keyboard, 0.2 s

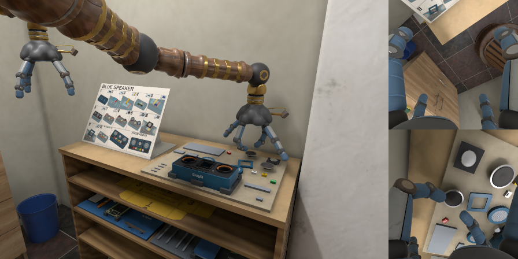R 224 324 807, 0 100 0, -82 0 -57, 46, tips 0 -33 163, 146 0 157, 0 33 163, -146 0 158. L -568 111 873, 0 100 0, 95 0 -30, 195, tips 0 110 179, 110 0 179, 0 -110 179, -110 0 179. Camera 373, 0 29 96, 100 -1 0

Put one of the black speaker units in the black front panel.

R> d1 f13
